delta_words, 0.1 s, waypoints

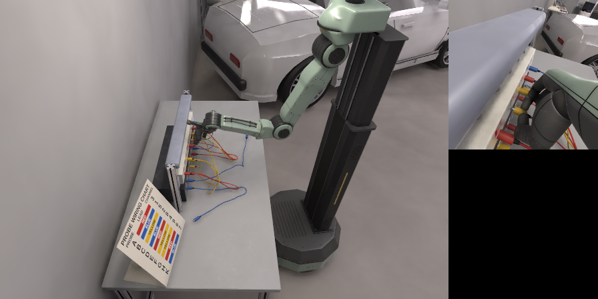R -166 1012 1150, -39 92 -7, 2 9 100, 0, tips 22 42 128, 25 67 132, 8 54 76, -14 52 67. Base. Camera 1977, -1 68 73, 100 1 0

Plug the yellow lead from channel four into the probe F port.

R left 2 down 1 tipaway 0t503519490i504481487m500501499r500500500 B500500500
